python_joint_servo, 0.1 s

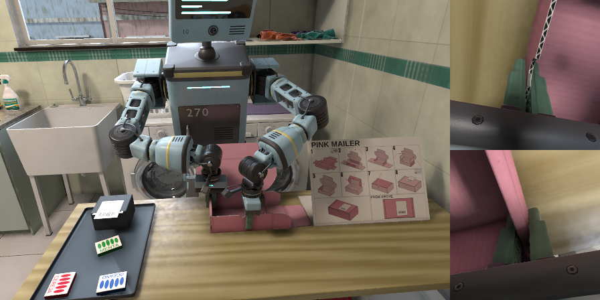R joints 87 13 -92 93 75 -88 82, 396 -14 821, -13 -5 -99, -2 -100 6, 10. L joints 102 24 -111 85 85 -62 -27, 513 113 809, 2 -5 -100, -100 0 -2, 2. Torso joints 460. Base. Camera 1301 -10 1440, -91 6 -40, 7 100 -2
right.servo_j([1.523, 0.231, -1.611, 1.620, 1.303, -1.539, 1.433])
right.gripper.move(0.010)
left.servo_j([1.787, 0.412, -1.939, 1.475, 1.489, -1.085, -0.473])
left.gripper.move(0.002)
torso.move(0.460)
base.move(0.000, 0.000, 0.000)

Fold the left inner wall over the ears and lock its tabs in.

right.servo_j([1.525, 0.228, -1.605, 1.607, 1.311, -1.542, 1.427])
right.gripper.move(0.009)
left.servo_j([1.788, 0.407, -1.941, 1.483, 1.489, -1.088, -0.471])
left.gripper.move(0.000)
